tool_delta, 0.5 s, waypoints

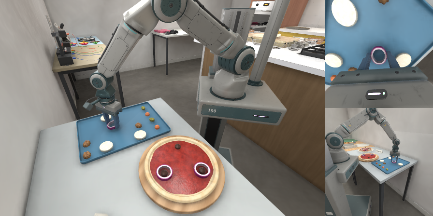R -237 458 554, -1 100 0, -88 -1 47, 47. Base. Camera 1285, 0 56 83, 100 1 0

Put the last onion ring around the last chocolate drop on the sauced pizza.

R498436441500500499501 B500500500
